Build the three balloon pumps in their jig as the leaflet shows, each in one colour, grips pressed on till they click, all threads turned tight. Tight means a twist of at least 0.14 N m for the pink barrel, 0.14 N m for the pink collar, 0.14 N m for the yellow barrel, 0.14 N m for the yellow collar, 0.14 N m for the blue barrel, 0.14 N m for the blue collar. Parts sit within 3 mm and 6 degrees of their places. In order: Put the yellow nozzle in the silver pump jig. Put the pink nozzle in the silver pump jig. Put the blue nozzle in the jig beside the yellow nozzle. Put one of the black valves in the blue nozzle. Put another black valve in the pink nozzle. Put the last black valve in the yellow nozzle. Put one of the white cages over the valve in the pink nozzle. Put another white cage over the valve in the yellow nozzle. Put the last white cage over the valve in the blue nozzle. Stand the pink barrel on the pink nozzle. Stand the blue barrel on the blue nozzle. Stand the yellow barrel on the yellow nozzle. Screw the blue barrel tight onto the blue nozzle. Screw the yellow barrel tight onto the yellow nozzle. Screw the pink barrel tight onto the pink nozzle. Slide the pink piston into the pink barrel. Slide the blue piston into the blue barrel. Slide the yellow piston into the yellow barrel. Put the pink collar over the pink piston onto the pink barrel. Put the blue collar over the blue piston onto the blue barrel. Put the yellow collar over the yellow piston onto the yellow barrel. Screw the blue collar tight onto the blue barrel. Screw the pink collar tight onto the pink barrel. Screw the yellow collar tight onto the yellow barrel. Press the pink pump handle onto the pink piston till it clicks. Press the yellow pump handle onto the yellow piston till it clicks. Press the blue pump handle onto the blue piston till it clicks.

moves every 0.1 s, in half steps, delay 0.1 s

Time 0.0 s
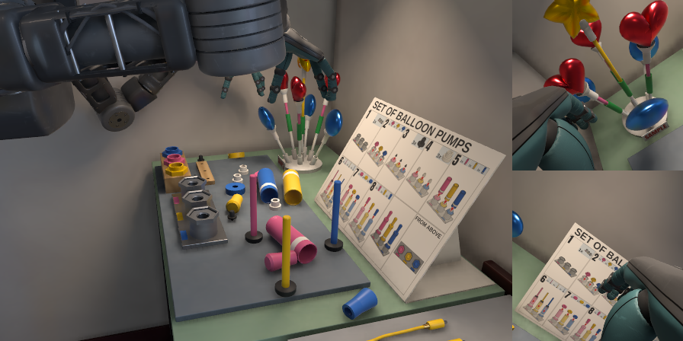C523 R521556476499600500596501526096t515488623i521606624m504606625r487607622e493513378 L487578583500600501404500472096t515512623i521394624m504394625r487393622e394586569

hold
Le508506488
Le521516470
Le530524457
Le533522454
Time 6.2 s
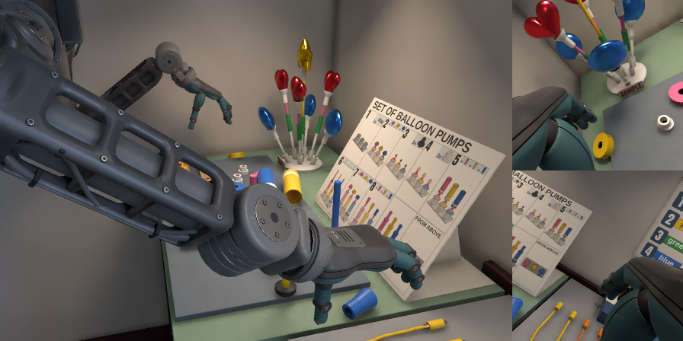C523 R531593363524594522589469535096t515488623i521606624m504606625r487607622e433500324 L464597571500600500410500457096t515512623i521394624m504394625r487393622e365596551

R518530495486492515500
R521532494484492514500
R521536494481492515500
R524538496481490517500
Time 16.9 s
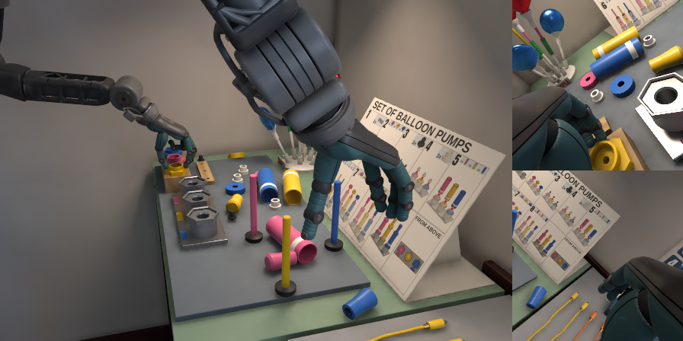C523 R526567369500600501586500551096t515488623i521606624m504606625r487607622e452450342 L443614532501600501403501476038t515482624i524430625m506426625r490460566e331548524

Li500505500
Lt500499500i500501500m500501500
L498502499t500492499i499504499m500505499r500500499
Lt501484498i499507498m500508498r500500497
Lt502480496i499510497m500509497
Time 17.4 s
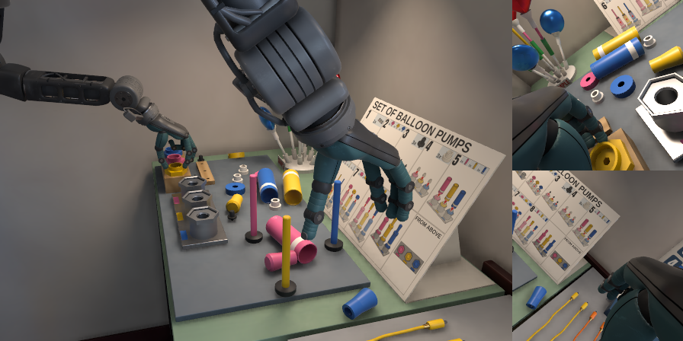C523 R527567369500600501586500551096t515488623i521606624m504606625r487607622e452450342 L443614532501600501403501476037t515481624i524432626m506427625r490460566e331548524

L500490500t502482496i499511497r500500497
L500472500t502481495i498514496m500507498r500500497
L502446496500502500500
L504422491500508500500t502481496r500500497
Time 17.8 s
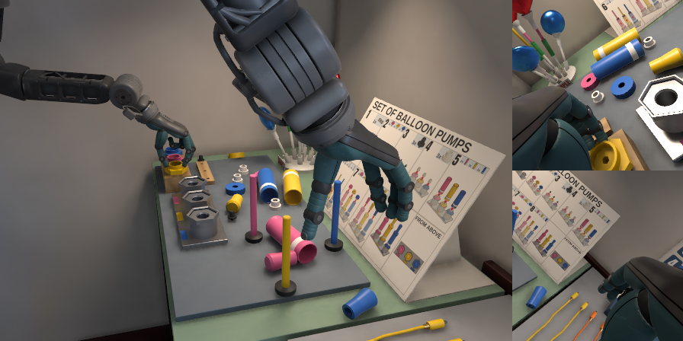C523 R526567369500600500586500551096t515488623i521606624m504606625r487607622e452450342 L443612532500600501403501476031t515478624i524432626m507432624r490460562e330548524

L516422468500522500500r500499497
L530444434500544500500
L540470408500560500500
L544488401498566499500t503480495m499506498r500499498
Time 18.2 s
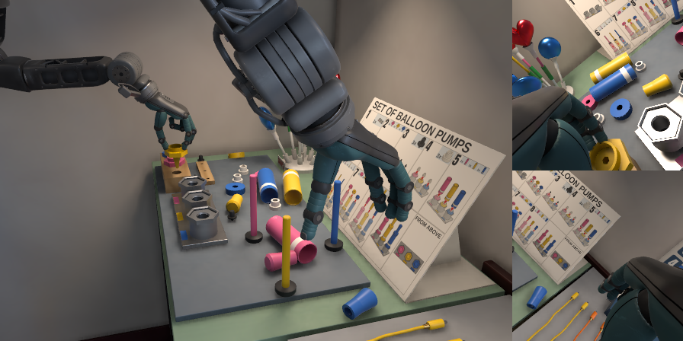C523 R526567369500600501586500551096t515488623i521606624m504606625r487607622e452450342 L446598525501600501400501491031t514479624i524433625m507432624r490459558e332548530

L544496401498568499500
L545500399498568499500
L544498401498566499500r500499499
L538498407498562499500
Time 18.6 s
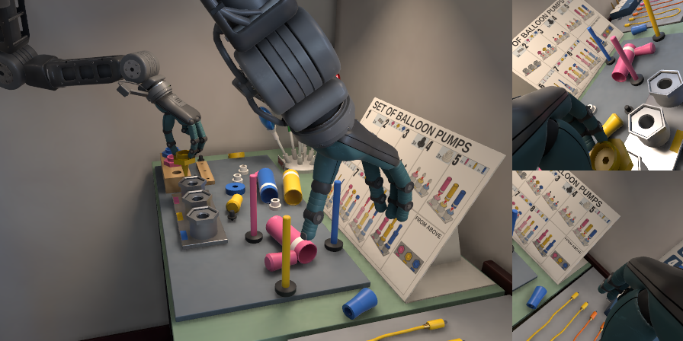C523 R526567369500600500586500551096t515488623i521606624m504606625r487607622e452450342 L455597505501600501407501537031t515478624i524432625m506432624r490458556e347549541

L534506421500552500500
L527518435500542500500
L519530456498528499500
L508538479
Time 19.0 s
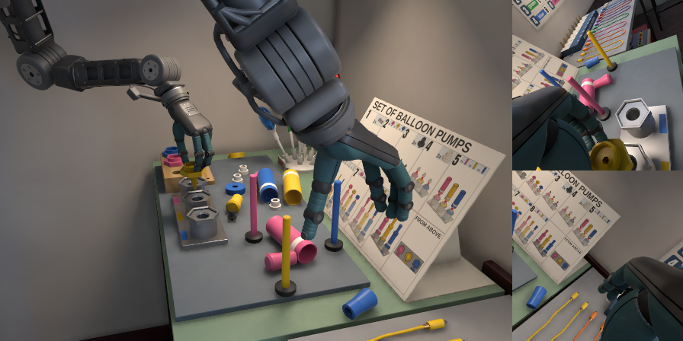C523 R527567369500600500586500551096t515488623i521606624m504606625r487607622e452450342 L462599488501600501429500570031t515478624i524432625m506432624r490457556e366550542

L503532495
L498518499
L500504500500500500500
hold
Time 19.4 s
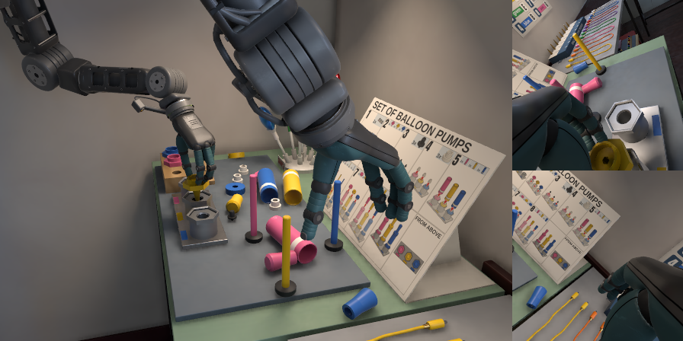C523 R526567369500600500586500551096t515488623i521606624m504606625r487607622e452450342 L463604486501600500430501572031t515478624i524432625m506432624r490457556e366550542

hold
L501516503497496501500
L502530505496492503500
L502534505496492503500
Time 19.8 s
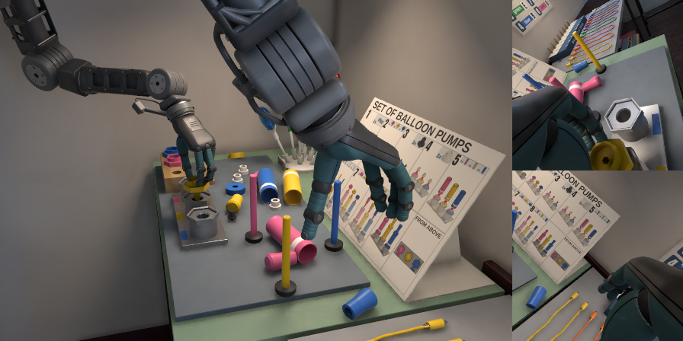C523 R527567369500600500586500551096t515488623i521606624m504606625r487607622e452450342 L463606487500600499429501571031t515478624i524432625m506432624r490457556e366550541

L501528503499494502500
L502522501
L500518500
hold
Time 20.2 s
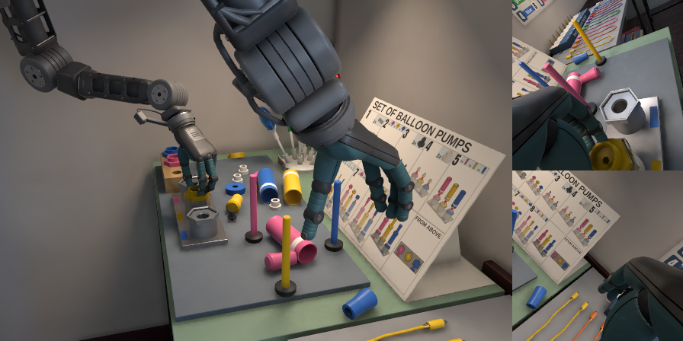C523 R526567369500600500586500551096t515488623i521606624m504606625r487607622e452450342 L463612487499600498427501568031t515478624i524432625m506432624r490457556e366551540

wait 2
Lt501490498i499507498m500503499
Lt501500500i500501500m500501500
Lt500502500i500498500m500498500
Lt500504500i500496500m500496500
Lt500508500i500488500m500490500r500501502
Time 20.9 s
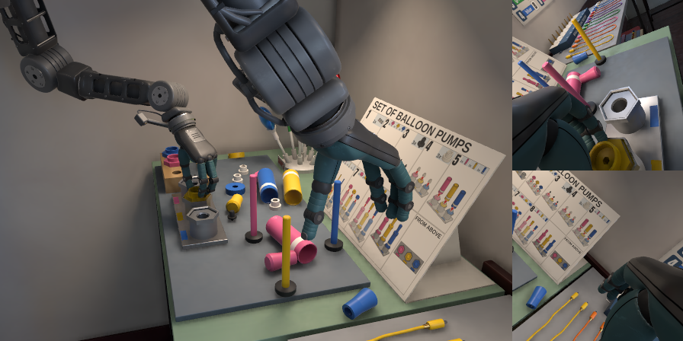C523 R526567369500600501586500551096t515488623i521606624m504606625r487607622e452450342 L463612487499600499427501568036t515481624i524430626m506430624r490457556e366551540

Lt500509500m500491501r500501505
L500502500t500504500r500501505
Lt500499500i500499499r500501506
L500486500r500501505
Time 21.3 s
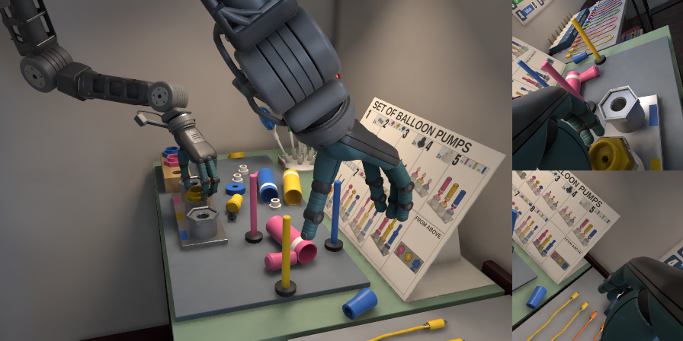C523 R526567369500600500586500551096t515488623i521606624m504606625r487607622e452450342 L463613488499600499427501568052t515488624i524420626m506421625r490458561e366551540

L499460502500498500500i500501500r500501504e491500500
L491452522500484500500
L476464553500464500500
L462484582500446500500r500500501
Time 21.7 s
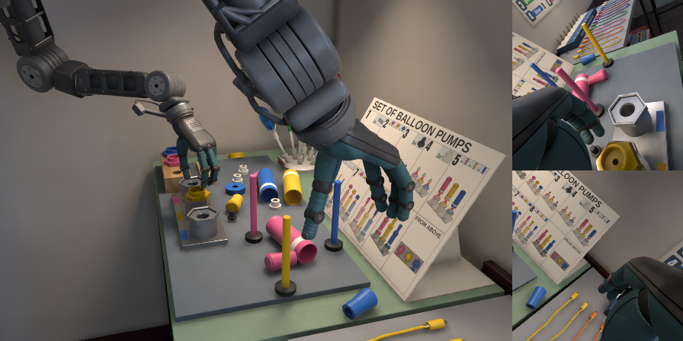C523 R527567369500600500586499551096t515488623i521606624m504606625r487607622e452450342 L462606490500600498422501563050t515486624i524421625m506421625r490460565e363551540

L457494597502438501500
L456498599502434501500
L458500600502432501500e412494453
L458502600502432501500
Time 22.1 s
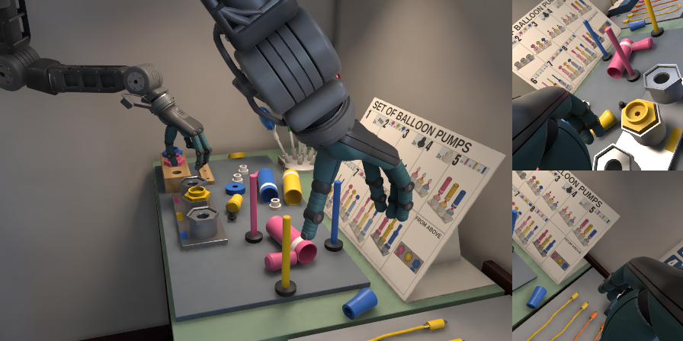C523 R526567369500600501586499551096t515488623i521606624m504606625r487607622e452450342 L452604512500600499402501519050t515486624i524421625m506421625r490460566e341549536

L456502599501432503500
L458500600502432501500
L455500601502432501500e460492445
L457502597502434501500e472492466
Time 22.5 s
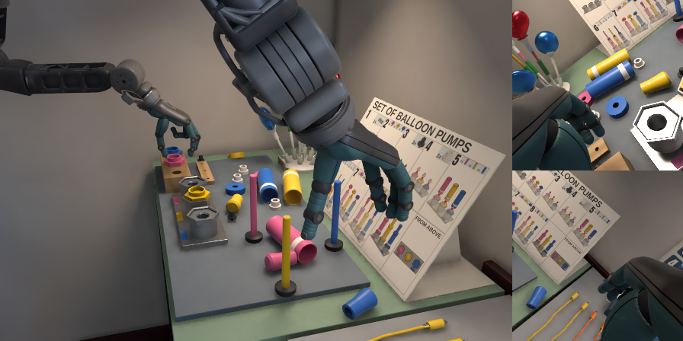C523 R526567369500600501586500551096t515488623i521606624m504606625r487607622e452450342 L445603529501600499403500478050t515486624i524421625m506421625r490460566e332548527

L462502593501438503500e481492493
L467500582501444503500e491496505
L473500569502452501500e494496513
L479508552502464501500e499500502
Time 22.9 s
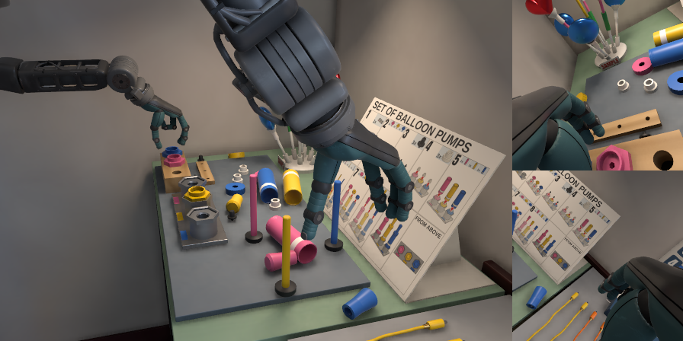C523 R526567369500600501586500551096t515488623i521606624m504606625r487607622e452450342 L437603548500600499422500437050t515486624i524421625m506421625r490460566e327547524

L487522531502478501500e504502493
L494526513500490500500
hold
hold
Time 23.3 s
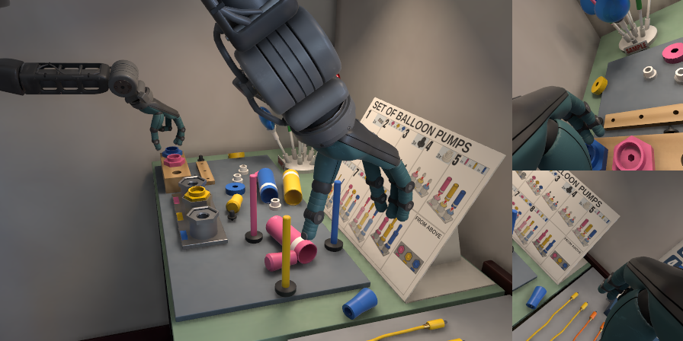C523 R526567369500600500586500551096t515488623i521606624m504606625r487607622e452450342 L435607553500600500429500430050t515486624i524421625m506421625r490460566e327547523

L500500500
hold
L501502498
L513506486502500501500
L524512474502502501500e521508503
L524522474e519506520
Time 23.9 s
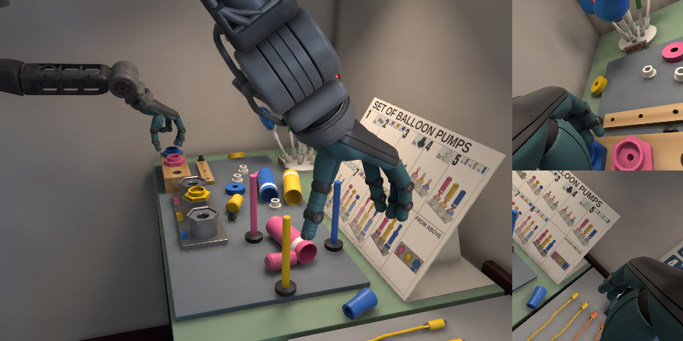C523 R526567370500600501586500551096t515488623i521606624m504606625r487607622e452450342 L435608552500600500429500430050t515486624i524421625m506421625r490460566e328547523

L514528485e513504520
L505528494
L503522495
L501512498
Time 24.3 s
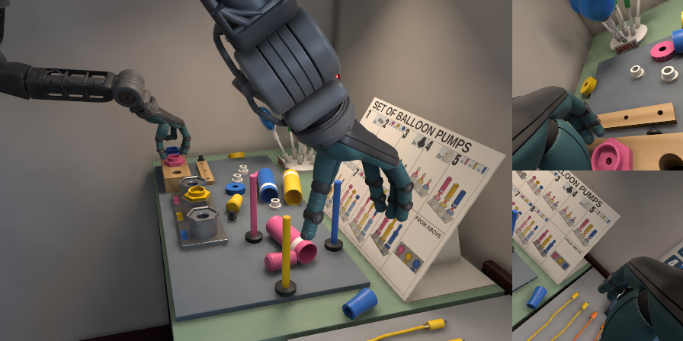C523 R526567369500600501586500551096t515488623i521606624m504606625r487607622e452450342 L439613548500600501428500430050t515486624i524421625m506421625r490460566e332548525

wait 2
L500500500
hold
Lt500495500i500505500m500505500
hold
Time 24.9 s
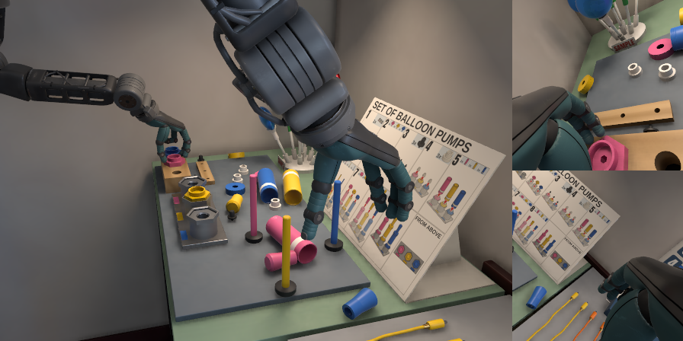C523 R526567369500600500586500551096t515488623i521606624m504606625r487607622e452450342 L439614548500600500428500430050t515486624i524421625m506421625r490460566e332549525

Lt500495500i500505500m500505500
Lt500496500i500505500m500505500
Lt500496500i500505500m500505500
Lt500501500i500505500m501500500
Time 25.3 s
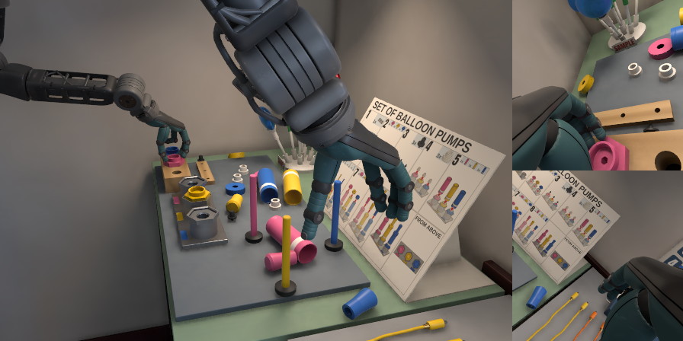C523 R526567369500600500586500551096t515488623i521606624m504606625r487607622e452450342 L439614548500600500428500430039t515481624i524427625m506426625r490460566e332549525

Lt499500500i500501500m500501500
Lt500492499i499504499m500504499r500500499
Lt501484497i499508498m500508497r500500497
Lt502479495i499510497m500511496
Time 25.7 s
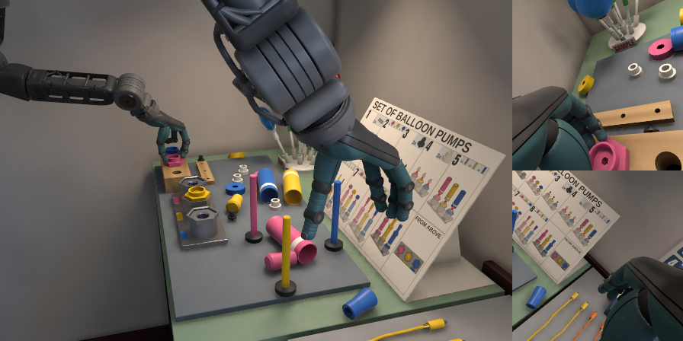C523 R527567369500600500586500551096t515488623i521606624m504606625r487607622e452450342 L439614548500600500428500430037t515480624i524429626m506427626r490460566e332549525

L500490500r500500497
L500472500r500500497
L501446498502504501500
L504422491502508501500t502484497i499508498m499510497r500500497
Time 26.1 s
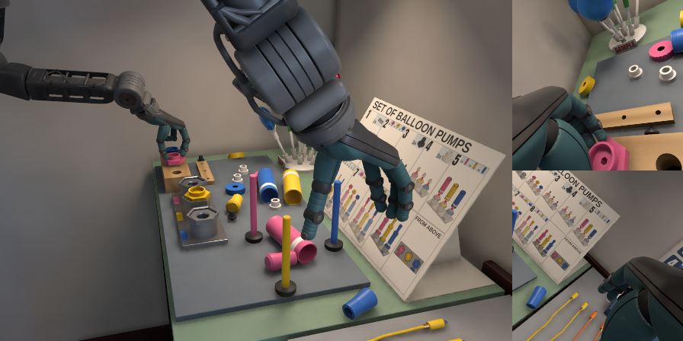C523 R526567369500600500586500551096t515488623i521606624m504606625r487607622e452450342 L439612548500600500428500430036t514479624i524430625m507427626r490460562e331548525

L514422471500522500500t502487498i499507499m499508498
L526444442500544500500r500499497
L537472420500560500500t502485497i499508498m500509497r500499497e513492560
L540488413500566500500t501487497i499507498m500508497
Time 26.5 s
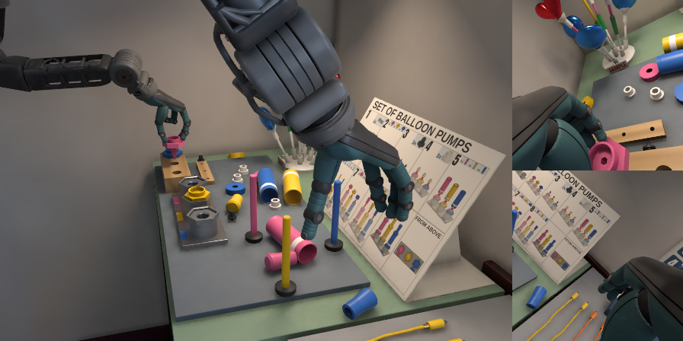C523 R526567369500600501586500551096t515488623i521606624m504606625r487607622e452450342 L442598542500600501418501443036t514479624i524429626m506427626r490459559e330547529

L540498413498566499500t502485497i499508498m500509497r500499498
L540500413498566499500t502483496i499509498m500510497
L539500415498564499500t502481496i499510498m500511497r500498499
L537500420498560499500
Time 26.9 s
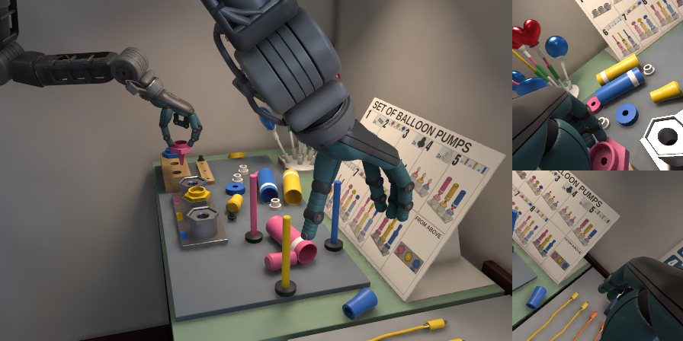C523 R526567369500600500586500551096t515488623i521606624m504606625r487607622e452450342 L450597522500600501400500490036t514479624i524430625m507427626r490458556e340546544

L531508431498552499500m499511496
L525520443498542499500
L518532462498528499500
L509538482498514499500
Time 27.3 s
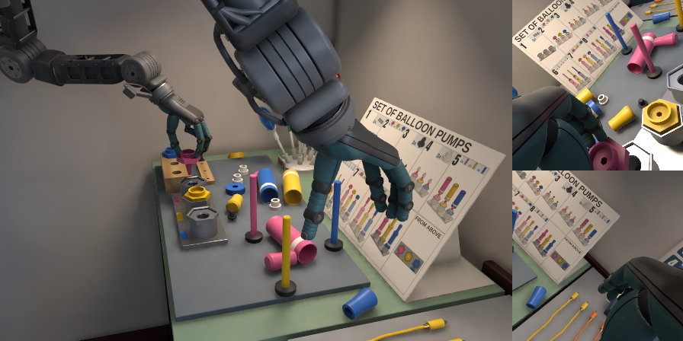C523 R526567369500600500586500551096t515488623i521606624m504606625r487607622e452450342 L456599510501600501402500521035t514478624i524430626m506426626r490456555e348547548

L503532495t502484497i499509498m500510497
Lt502487497i499507498m500508497
L500504500
hold
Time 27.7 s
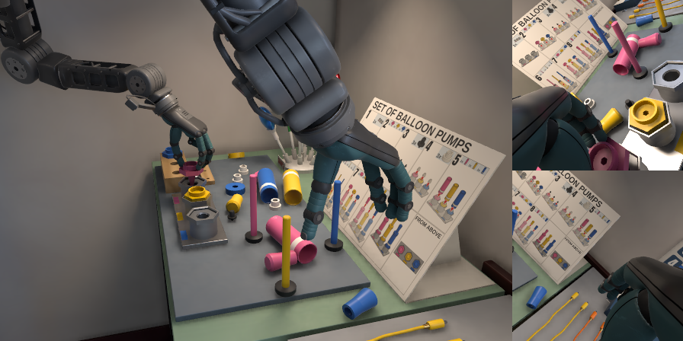C523 R526567369500600500586500551096t515488623i521606624m504606625r487607622e452450342 L457605508501600500404501527036t514479624i524430626m507427626r490456555e351547548

hold
L500514500500496500500
L500528500499492497500
L498534499499492497500
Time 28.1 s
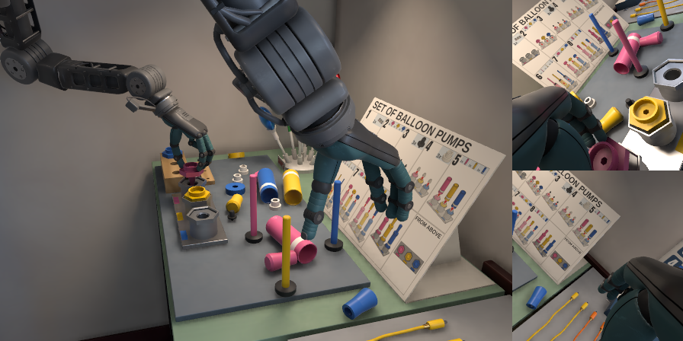C523 R527567369500600501586500551096t515488623i521606624m504606625r487607622e452450342 L457606508501600500403501526036t514479624i524430625m507426626r490456555e350547548

L500530500
L502522501t501492499m500505499
L502516501500498500500t501490498i499507499m500506499
L499512502t500486497
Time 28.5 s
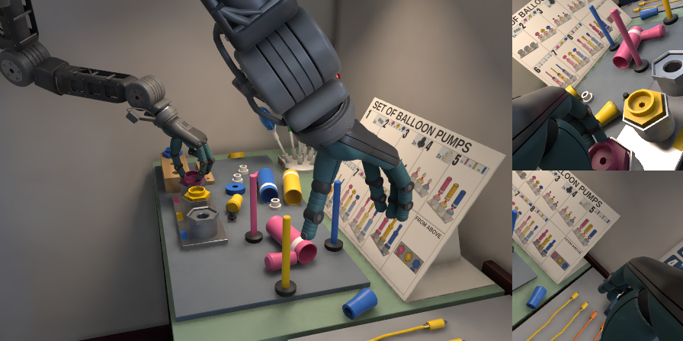C523 R526567369500600500586500551096t515488623i521606624m504606625r487607622e452450342 L457611508502600500403502523031t516478624i523432625m507431624r490456555e349548544

Lt499484497i499507499m500505499
Lt499482496i499508498m499506499
Lt499481496
Lt498480495i499509497m500507498
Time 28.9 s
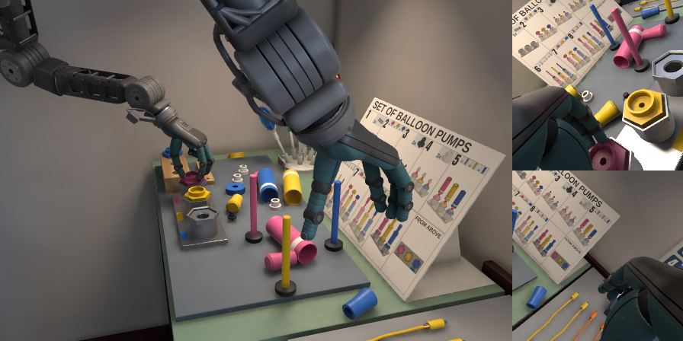C523 R526567369500600500586500551096t515488623i521606624m504606625r487607622e452450342 L457611508502600500402502522031t516478624i523432625m506431624r490456555e349548544

L500500504i500509498
L501480503t498484496i500507498m500506498
L502468501t499481495i499509498m500508498
L502464501
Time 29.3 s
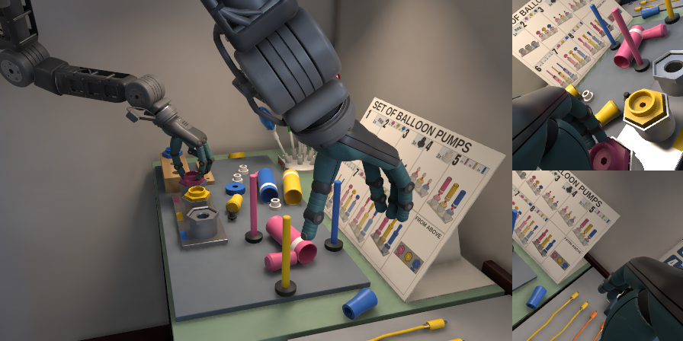C523 R526567369500600500586500551096t515488623i521606624m504606625r487607622e452450342 L457610508502600500402502522031t514477624i524433625m506430625r490456555e349548544

L500476500t501487497i499506499m500506498
L498488499
Lm499507498
Lt502487498
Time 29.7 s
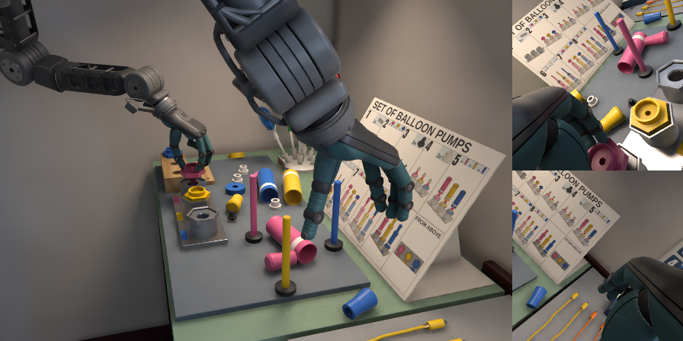C523 R526567369500600501586500551096t515488623i521606624m504606625r487607622e452450342 L457605508502600500402502522031t513477624i524432625m507429625r490456555e349548545

hold
hold
L500506500497494501500
L500514500496488500500
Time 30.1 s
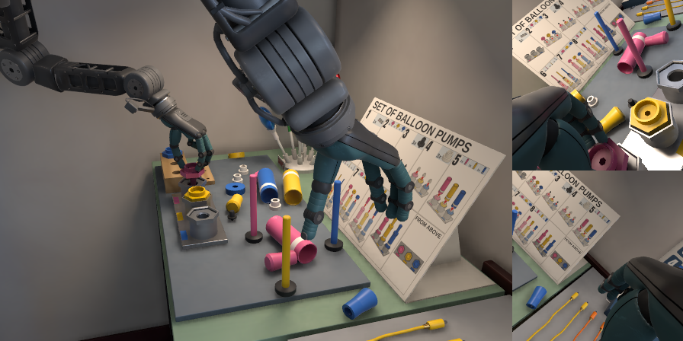C523 R526567369500600500586500551096t515488623i521606624m504606625r487607622e452450342 L457605508502600500402502522031t513477624i524432625m506430625r490456555e349548545

L501518498494486499500
L499516497496486500500
L500516500497488501500
L500520500497492501500
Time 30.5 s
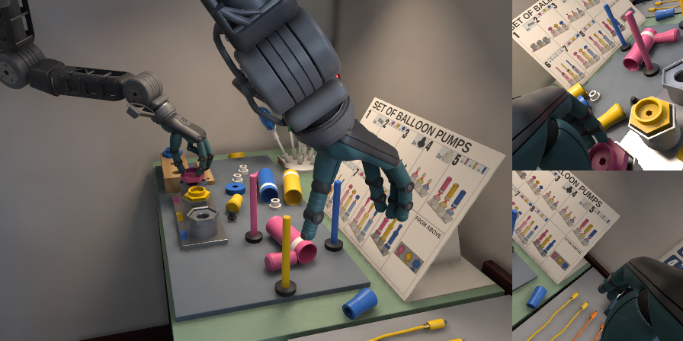C523 R526567369500600500586500551096t515488623i521606624m504606625r487607622e452450342 L457609508502600496401502511031t513477624i524432625m506430625r490456555e347549540

L500520500
L500516500t503487497
Lt503484496
L501506498t503483496i499507498m500507498
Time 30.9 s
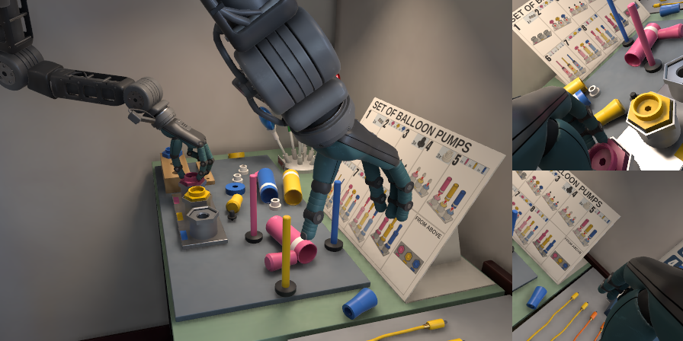C523 R526567369500600501586500551096t515488623i521606624m504606625r487607622e452450342 L457612508502600495401503510031t513477624i524433625m506430625r490456555e347550539

Lt503481495i499508498m500508497
Lt503480495m500509497
hold
L500500500
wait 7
L500500500500500500500t502486497i499506498m500506498
Lt501496500i500502500m500502500
Lt500501500i500499500m500499500
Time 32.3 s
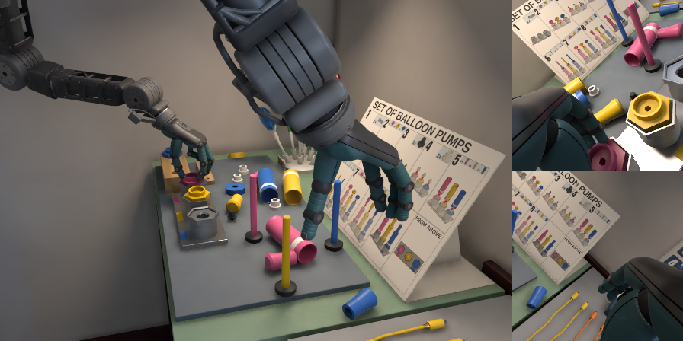C523 R526567369500600500586500551096t515488623i521606624m504606625r487607622e452450342 L457612508502600495401502510030t514477624i524433625m506430625r490456555e347550539

Lt500503500i500497500m500497500
Lt500505500i500493500m500495500
Lt501509500i500488500m500491500r500502505
Lt501506500i500491500m500493500r500503506
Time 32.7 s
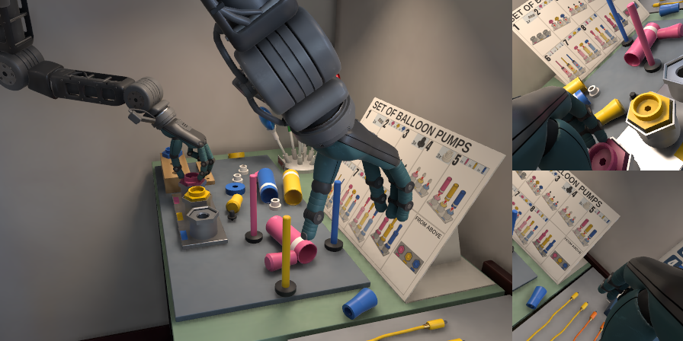C523 R526567369500600500586500551096t515488623i521606624m504606625r487607622e452450342 L457612508502600495401502510037t514480624i524429625m506427625r490456555e347550539

Lt501503500m500497500r500502507
Lr500501505
Lr500500504
L500496500
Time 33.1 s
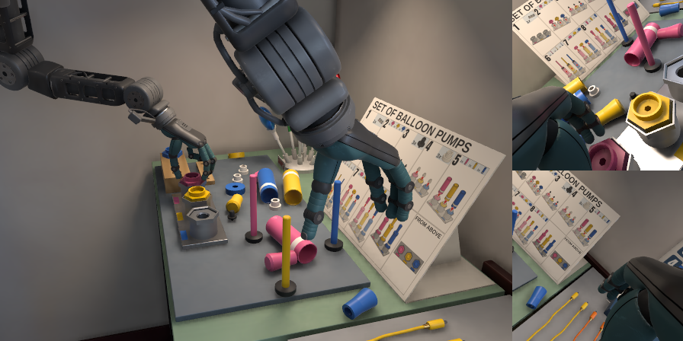C523 R526567369500600500586500551096t515488623i521606624m504606625r487607622e452450342 L457612508502600495401502510051t515486624i524420625m506421625r490459564e347550539

L499476502
L496460513500494500500r500500501
L483462543500482500500
L469474574502470501500
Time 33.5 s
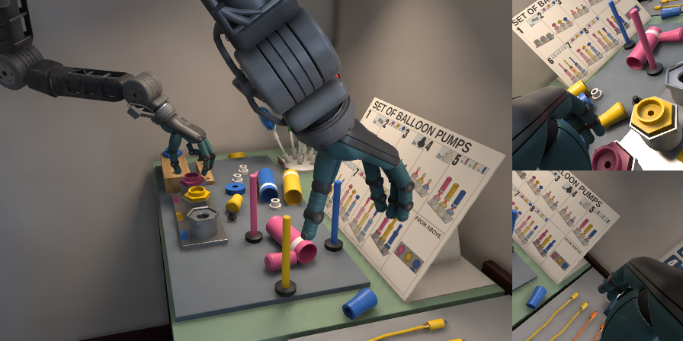C523 R527567369500600501586500551096t515488623i521606624m504606625r487607622e452450342 L457608508502600495400502509051t515486624i524420625m506421625r490459565e346549540

L456488599504460502500
L451496610504454502500
L450500616501452503500
L450498616501454503500
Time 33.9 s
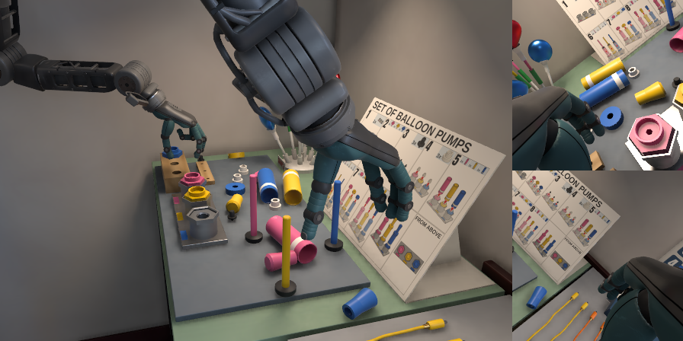C523 R526567369500600501586500551096t515488623i521606624m504606625r487607622e452450342 L449604526502600497401502483051t515486624i524420625m506421625r490459566e335546540

L450498616503454504500
L452500612503454504500
L456502605503456504500
L460500596503460504500
